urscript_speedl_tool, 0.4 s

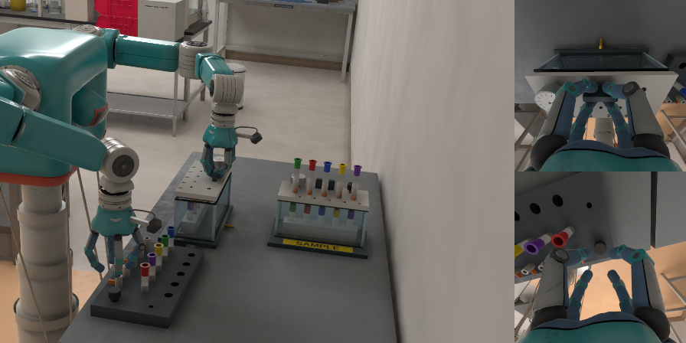R -223 630 1102, 0 100 0, -94 0 -35, 38, tips 0 -26 123, 25 0 123, 0 25 123, -26 0 123. L -55 585 1515, -5 100 3, 59 5 -80, 13, tips 0 13 122, 14 0 122, 0 -14 122, -13 0 122. Base. Camera 1555, 3 36 93, 100 -8 0

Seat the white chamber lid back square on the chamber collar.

speedl(in_tool([0.000, 0.000, 0.000, 0.00, 0.00, 0.00]), a=5) # right
rq_move(178) # right
set_thumb([0.000, 0.000, 0.000]) # right
set_index([0.000, 0.000, 0.000]) # right
set_middle([0.000, 0.000, 0.000]) # right
set_ring([0.000, 0.000, 0.000]) # right
speedl(in_tool([0.001, 0.000, 0.019, 0.00, 0.00, 0.00]), a=5) # left
rq_move(255) # left
set_thumb([0.000, 0.000, 0.000]) # left
set_index([0.000, 0.000, 0.002]) # left
set_middle([0.000, 0.000, 0.002]) # left
set_ring([-0.002, 0.000, 0.001]) # left
set_base([0.000, 0.000, 0.000])
